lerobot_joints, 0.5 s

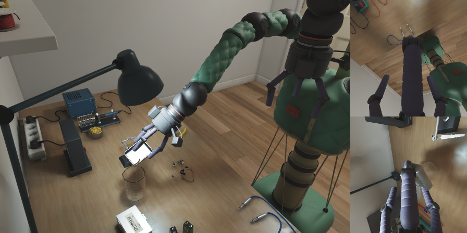R joints -6 74 5 47 100 -24 -52, 882 -100 165, 73 -11 -67, -63 -50 -60, 70. L joints -8 30 4 78 -21 72 15, 597 177 388, 0 0 -100, 0 -100 0, 102. Torso joints 260. Camera 1108 464 686, -44 -71 -55, -86 51 3
{"right_j1.pos": -6.0, "right_j2.pos": 73.6, "right_j3.pos": 5.0, "right_j4.pos": 47.3, "right_j5.pos": 100.1, "right_j6.pos": -24.4, "right_j7.pos": -52.4, "right_grip.pos": 68, "left_j1.pos": -8.0, "left_j2.pos": 30.5, "left_j3.pos": 3.9, "left_j4.pos": 77.6, "left_j5.pos": -21.0, "left_j6.pos": 72.0, "left_j7.pos": 15.2, "left_grip.pos": 100, "t1.pos": 259.8}

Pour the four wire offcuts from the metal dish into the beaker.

{"right_j1.pos": -6.7, "right_j2.pos": 82.1, "right_j3.pos": -4.9, "right_j4.pos": 44.1, "right_j5.pos": 114.0, "right_j6.pos": -27.3, "right_j7.pos": -89.8, "right_grip.pos": 56, "left_j1.pos": -8.0, "left_j2.pos": 30.5, "left_j3.pos": 3.9, "left_j4.pos": 77.6, "left_j5.pos": -21.0, "left_j6.pos": 72.0, "left_j7.pos": 15.2, "left_grip.pos": 100, "t1.pos": 259.8}
